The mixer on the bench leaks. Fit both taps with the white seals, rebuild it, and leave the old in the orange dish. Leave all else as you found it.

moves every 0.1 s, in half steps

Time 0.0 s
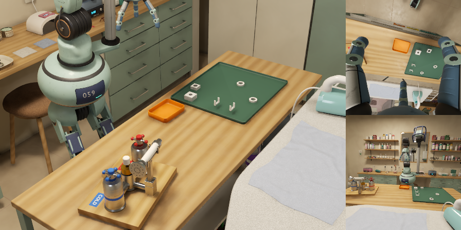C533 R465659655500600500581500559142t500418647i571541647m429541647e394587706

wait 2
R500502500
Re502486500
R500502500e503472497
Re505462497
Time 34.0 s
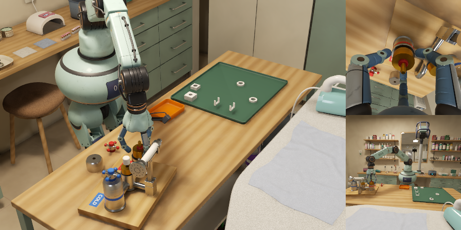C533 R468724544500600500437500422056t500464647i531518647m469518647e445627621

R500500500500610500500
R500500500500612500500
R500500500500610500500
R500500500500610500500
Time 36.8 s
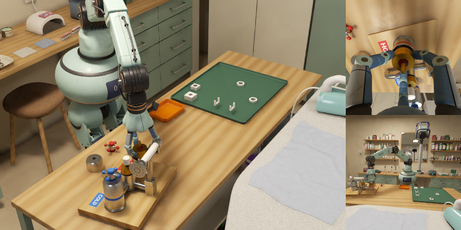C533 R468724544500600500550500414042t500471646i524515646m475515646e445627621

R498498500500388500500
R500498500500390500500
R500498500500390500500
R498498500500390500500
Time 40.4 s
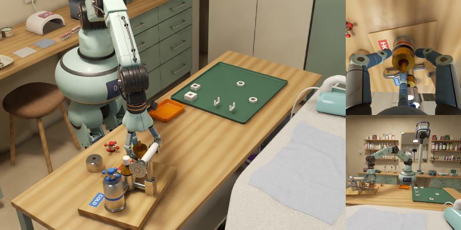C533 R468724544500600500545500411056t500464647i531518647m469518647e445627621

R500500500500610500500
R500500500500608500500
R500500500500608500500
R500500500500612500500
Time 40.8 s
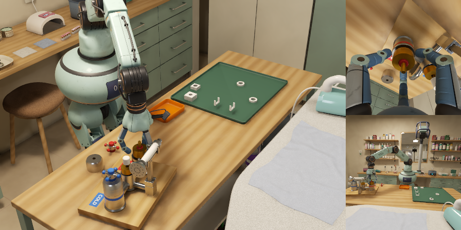C533 R468724544500600500454500411056t500464647i531518647m469518647e445627621

R500500500500610500500
R500500500500608500500
R500500500500608500500
R500500500500610500500
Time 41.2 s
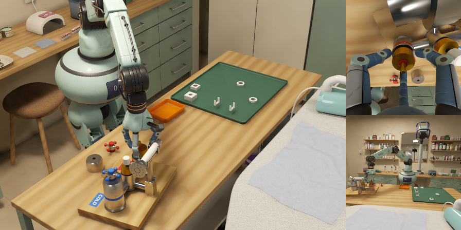C533 R468724544500600500404500474056t500464647i531518647m469518647e445627621

R500500500500610500500
R500500500500610500500t500505500i495497500m505497500
R500500500500612500500
R500500500500610500500t500505500
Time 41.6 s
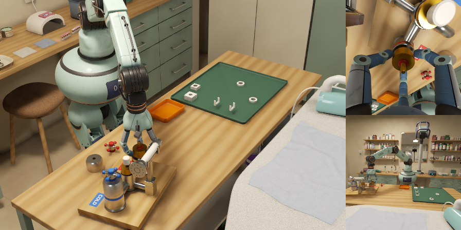C533 R468724544500600500416500554047t500468647i527516647m473516647e445627621

R500502500500602500500t500505500i495497500m505497500
R500502500500588500500t500501500i495497500m505497500
R500500500500548500500t500502499i497498499m503498499
R500500500500504500500t500506498i491496497m507495497
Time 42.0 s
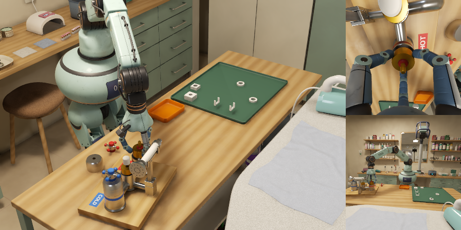C533 R468724544500600500452500588045t500469647i527514648m474515647e445627621

R500500500500472500500t500511496i486493494m512493494
R500500500500448500500t500512496i484492493m514492494
R500500500500422500500i486492494
R500498502500402500500
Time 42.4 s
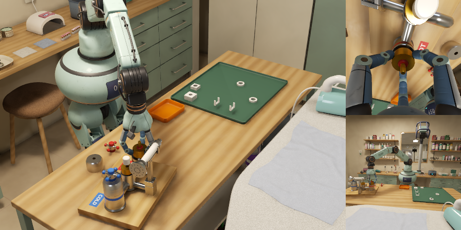C533 R468725544500600500417500556042t500471646i525514647m474514646e445627621

R500498502500394500500
R500498500500390500500
R500498502500388500500
R500498502500390500500
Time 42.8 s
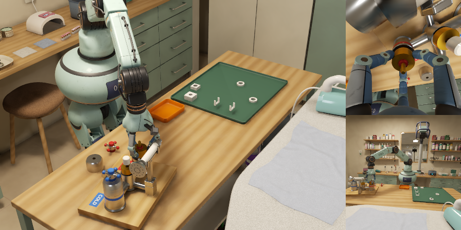C533 R468725544500600500403500477042t500471646i525515647m475514646e445627621

R500498502500392500500
R500498502500390500500
R500498500500390500500
R500498500500390500500
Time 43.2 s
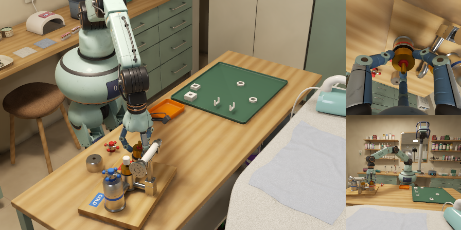C533 R468724544500600500451500413042t500471646i525515647m474514646e445627621

R498498500500388500500t500510497m515494494
R500498500500390500500
R500498500500392500500
R500498500500390500500
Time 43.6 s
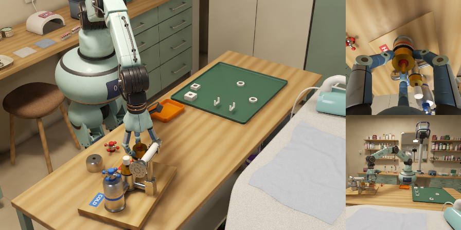C533 R468724544500600500531500405042t500471646i525515647m475515646e445627621

R500498500500388500500
R500498500500390500500
R500498500500390500500
R500498500500390500500
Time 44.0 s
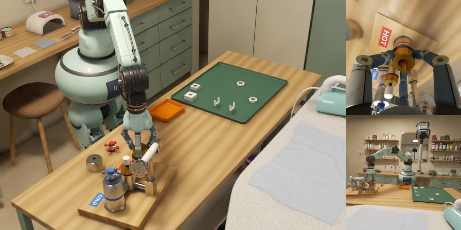C533 R468724544500600500592500460042t500471646i525515647m475515646e445627621

R500498500500390500500
R500498500500390500500
R500498500500388500500
R500498500500390498500
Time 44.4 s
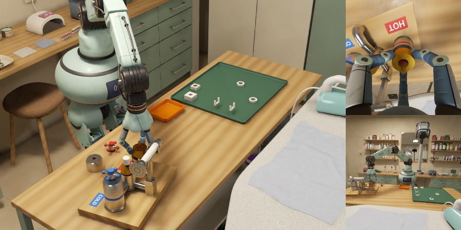C533 R468724544500600500591500541042t500471646i525514647m475515646e445627621

R500498502500392498500
R500498502500390500500
R500498500500388500500
R500498500500392500500
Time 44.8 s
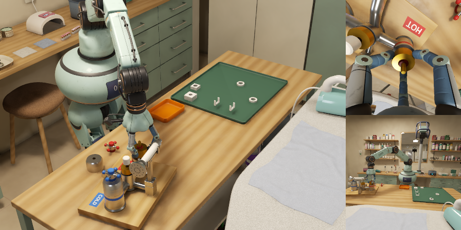C533 R468724544500600500531500595042t500471646i525514647m475515646e445627621

R500498502500410500500
R500498502500430500500
R500498500500462500500
hold
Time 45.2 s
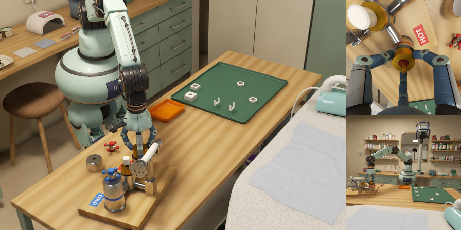C533 R468724544500600500490500599042t500471646i526514647m475515646e445627621

R500498502500498500500
hold
hold
R500498500500502500500t500508497i489494496m511495496
R500498500500506500500t500503499i496498499m504498499
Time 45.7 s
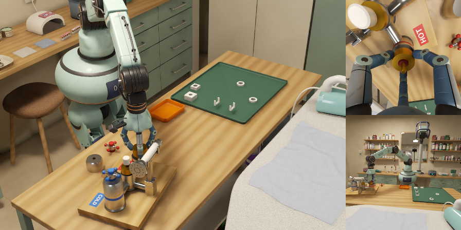C533 R468724544500600500490500599042t500471646i526514647m475515646e445627621

R500498500500516500500t500499500i501501500m499500500
R500500500500532500500t500497500i502502500m497501500
R500500500500560500500t500495500i504503500m495502500
R498500502500586500500t500494500i504503500m495502500
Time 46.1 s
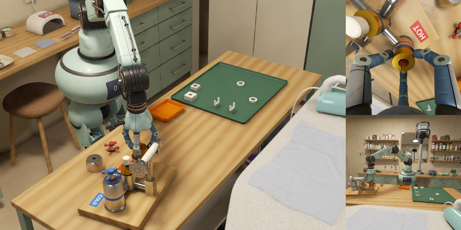C533 R468724544500600500516500599048t500468646i528516647m472516647e445627621

R498500502500598500500t500496500i503502500
R500500500500600500500t500499500
R500500500500600500500
R500500500500600500500
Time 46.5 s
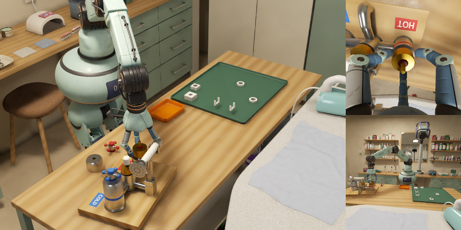C533 R468724544500600500573500569056t500464647i531518647m469518647e445627621

R500500500500600500500
R500500500502600500500t500505500i495497500m505498500
R500500500502600500500
R500500498500600500500t500505500i495497500m505498500
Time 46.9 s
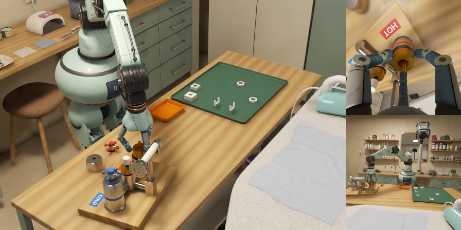C533 R468724544500600500600500499051t500467647i529517647m470517647e445627621

R500500500500596500500t500505500i495497500m504497500
R500500500500584500500t500505500i498499500m500499500
R500500500500548500500t500502500i496498499m503498499
R500500500500506500500t500505498i491496497m509494497
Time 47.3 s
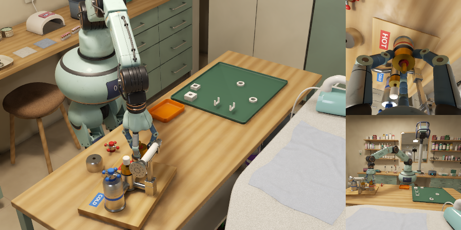C533 R468724544500600500578500437045t500471647i527515647m473516647e445627621

R500500500500472500500t500509496i485493494m514491494
R500500500500450500500t500511496i485492494m515491494
R500498500500428500500i486492494
R500498500500410500500
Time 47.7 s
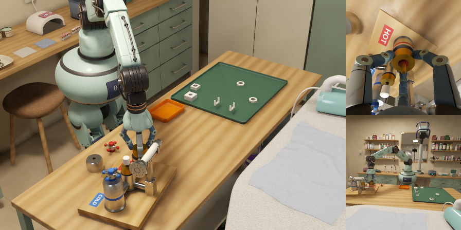C533 R468724544500600500592500460042t500471646i525514647m474515646e445627621

R500498500500402500500m515493494
R500498500500402500500
R500496500500400498500
R500496500500398498500
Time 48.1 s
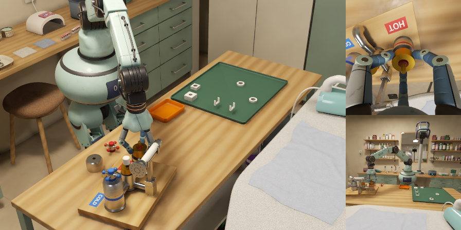C533 R468724544500600500595500532042t500471646i525514647m474515646e445627621

R502496500498400500500
R502496500498402500500
R500496502500400500500
R500496502500404500500
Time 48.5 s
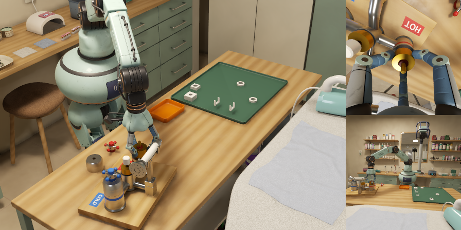C533 R468724544500600500547500588042t500471646i525514647m474515646e445627621

R500496502500416500500
R500498502500432500500
R500500500500462500500
hold
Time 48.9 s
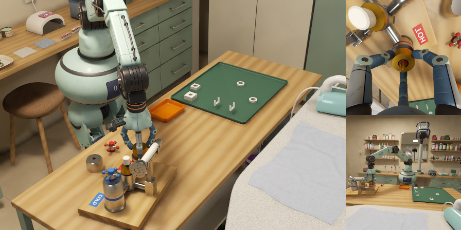C533 R468723544500600500492500600042t500471646i525514647m474515646e445626621

R500500500500498500500
hold
R500496500t500512496i485492494m515492494
R500480500t500512495i484492493m516491493
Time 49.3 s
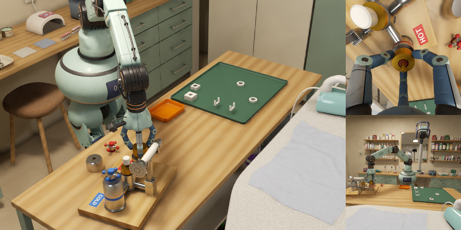C533 R468723544500600500489500599042t500471646i525514647m474515646e445626621

R500462502t500513495m517491493
R500440502i483492493
R498430502
R499442506
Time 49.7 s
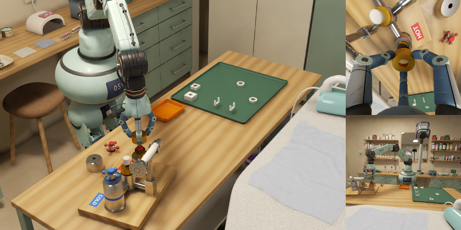C533 R468710545500600500490500599042t500472646i525514647m475515646e444621624

R498464517
R496492538
R495516559
R495532577
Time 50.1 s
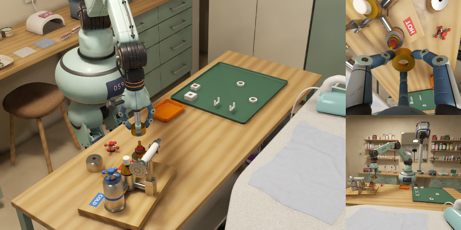C533 R467710554500600500490500599042t500472646i525514647m475515646e443613629

R493538588
R492542592
R493548588
R493564569
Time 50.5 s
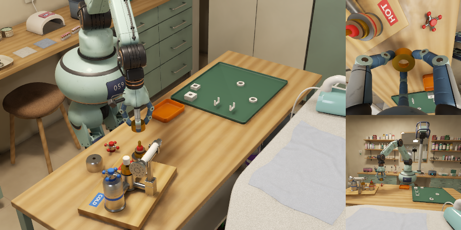C533 R465719572500600499489501599042t500472646i525514647m475515646e443603638

R494580548
R498592527
R502588508
R500572502
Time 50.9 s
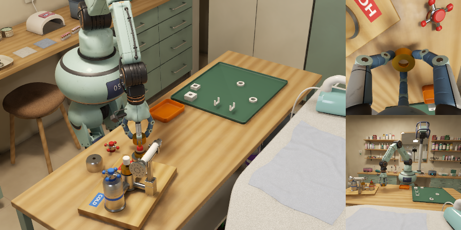C533 R464737579500600500489500599042t500472646i525514647m475515646e446609634

R500554500
R500536498
R500528500
R500514500
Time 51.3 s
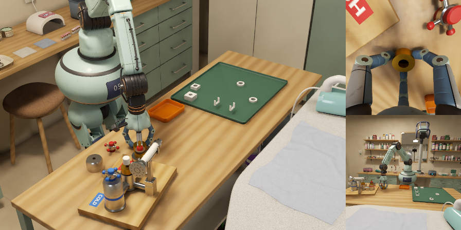C533 R464747579500600500489500599042t500472646i525514646m475515646e448615630

R500504500
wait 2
Rt500506498i491496497m509495497
Rt500501500i499500500m501500500
R500500500t500498500i502501500m498501500
Rt500496500i503502500m497502500
Rt500495500i504502500m496502500
hold
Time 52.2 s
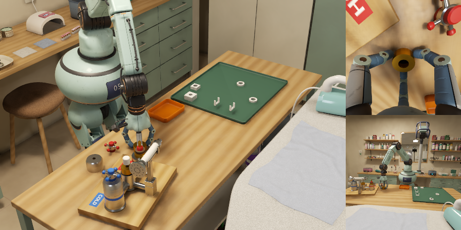C533 R464747579500600500489500599049t500468646i528516647m471517646e448615629

Ri503502500m498501500
Rt500499500
Rt500499500
R500502500
Rt500499500
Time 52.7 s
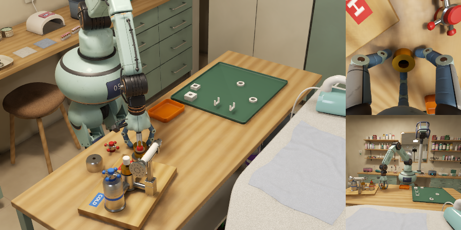C533 R464747579500600500489500599055t500465646i531518647m470518647e448615629

hold
hold
R500480500
R500456498500504500500t500504500i495497500m504497500
R499432496500520500500
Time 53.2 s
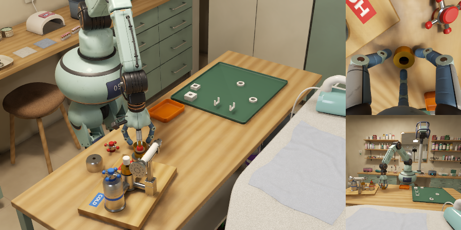C533 R464743579500600500491500600054t500465646i530518647m470518647e447612631

R500418490500538500500t500504500m504497500
R502418465500546500500i497498499m502498499
R507428437502548500500t500506499i493496498m507496498
R509436420502548500500t500502500i497498499m503498499
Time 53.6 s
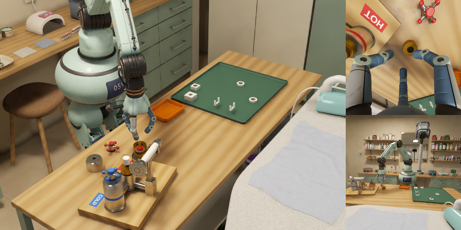C533 R465726571500600500522500597043t500470646i525514646m475515646e444607635

R510438414500550500500t500506499i492496498m507496498
R507438412500550500500t500498501i503502501m498502501
R508442416500548500500
R507452429500540500500t500497501
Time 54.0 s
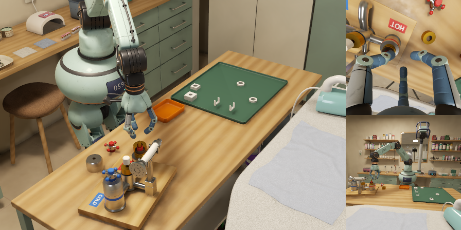C533 R467712552500600500557500582039t500472646i523513646m477514646e443614628

R504470446500534500500
R503502467498530500500
R502532483498526500500
R501554494500516500500
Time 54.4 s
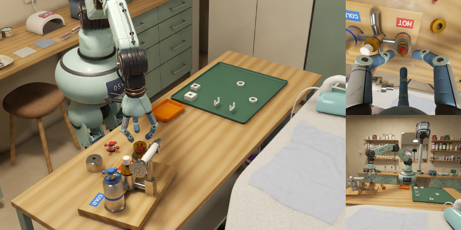C533 R468712544500600500574500567042t500471647i525515646m475515646e444622623

R500562500
R500554500
R500542500t500505500i496498500m503498500
R500524500
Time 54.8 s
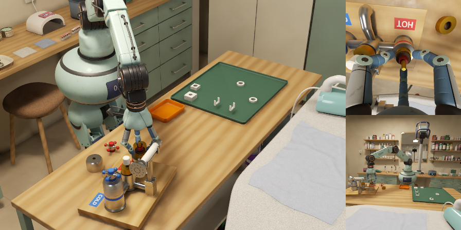C533 R468723544500600501576500565041t500471647i525515646m475515646e445627621

Rt500505500i496498500
Rt500505500i496497500m503498500
Rt500505500i496497500m503498500
Rt500505500i496497500m503498500
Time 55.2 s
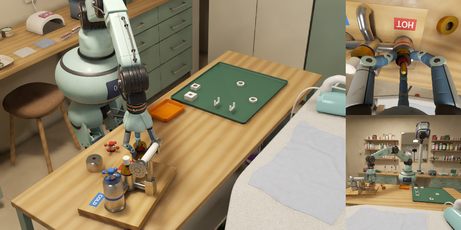C533 R468724544500600500576500565031t500478647i520512647m479513646e445627621

Rt500500499i500500499m503498501
Rt500504498i495497498m504497499
Rt500509496i490494495m509494496
Rt500511496i487493495m511493494
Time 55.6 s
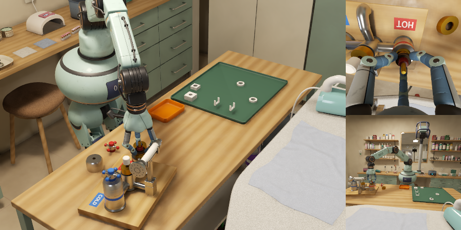C533 R468724544500600500576500565029t500478647i519511646m480512647e445627621

Rt500509497i490494496m508495496
Rt500508497i491494496m508495496
hold
hold
R500484500
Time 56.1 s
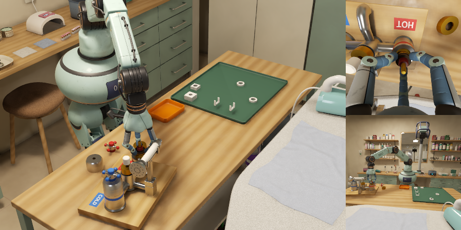C533 R468724544500600501576500565028t500479647i519511646m481512646e445627621

R500468500
R500456500t500509496i490493495m510494495
R500450502t500510496i489492495m511493495
R500448502t500511495i488491494m512492494
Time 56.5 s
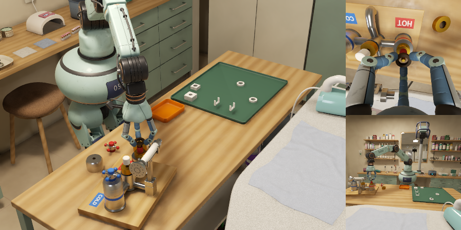C533 R468714544500600500576500565027t500479647i519511646m481512646e444623623

R501452504500500500500
R503466516
R507486533500498500500
R515506558
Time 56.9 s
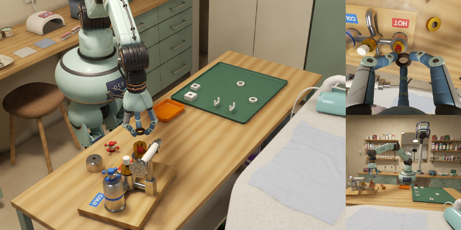C533 R469709549500600500575500566027t500479646i519511646m481512646e444617627

R522518579500498500500
R524522589
R523526595500498500500
R524526597
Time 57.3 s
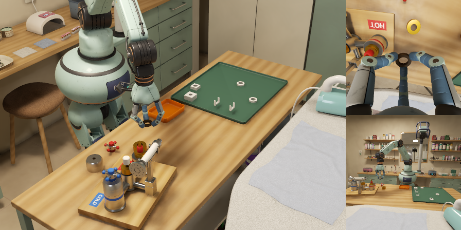C533 R474714570500600499574500567027t500479646i519511646m481512646e446605637

R523526595502498500500
R523526595502498500500
R526526597
R526526597500498500500
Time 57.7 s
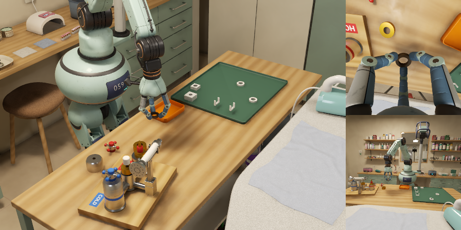C533 R479720591500600499574500568027t500479646i519511646m481512646e449598647

R523526595
R523526595502498502500
R525526593502496502500
R525526593
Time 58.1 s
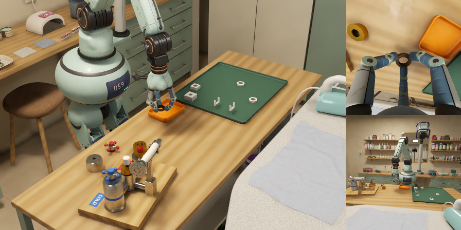C533 R484726612500600499572501569027t500479646i519511646m481512646e453594655

R524526597
R524526597502498498500
R526526597i489490494
R524524591502498500500
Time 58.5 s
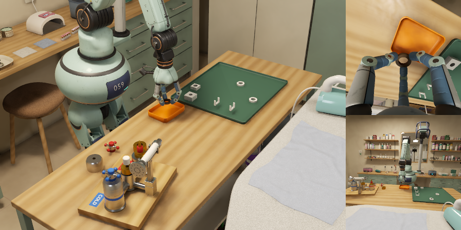C533 R489731631500600499571500570027t500479646i519511646m481512646e458592662

R521524585
R517518566500498500500
R511512541
R504504518
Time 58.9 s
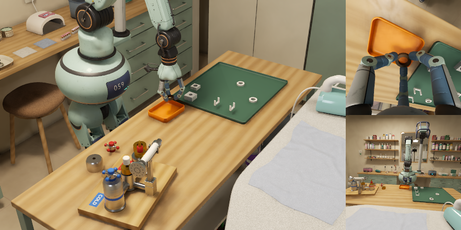C533 R493735645500600499571501571027t500479646i519510646m481512646e463593667

hold
R500500500502500500500
Ri488491494m511491494
hold
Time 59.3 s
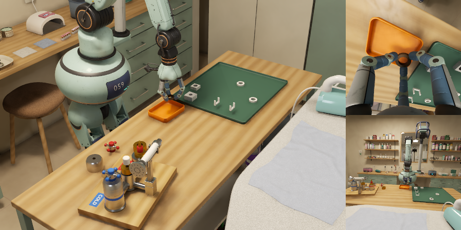C533 R493735646500600500570500571027t500479646i519510646m481511646e463593667

R500502500
R500512500
R500522500
R500530500
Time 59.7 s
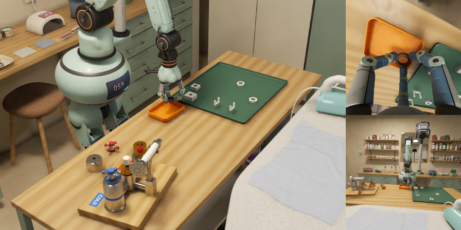C533 R493738646500600500571500571027t500479646i519510646m481511646e465594666

R500532500
R500534500
R500534500
R500530500
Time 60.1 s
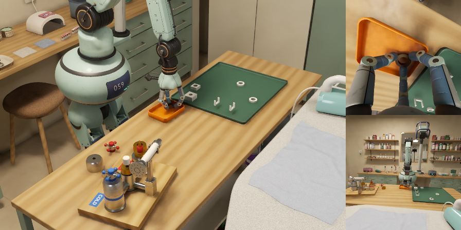C533 R493745646500600500571500571027t500479646i519510646m481511646e469599663

R500524500
R500512500
R498504500i487493494m511493495
hold
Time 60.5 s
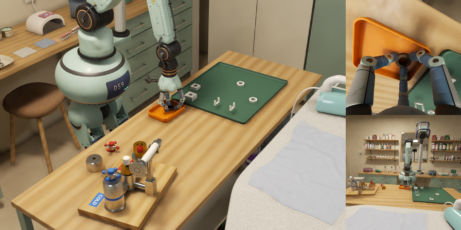C533 R493747646500600500570500571027t500479646i519511646m481511646e471601661

hold
R500502500t500508497i490494496m509494496
R500500500t500503499i497498499m503498499
R500498500t500499500i501500500m499500500
Rt500497500i503501500m497501500
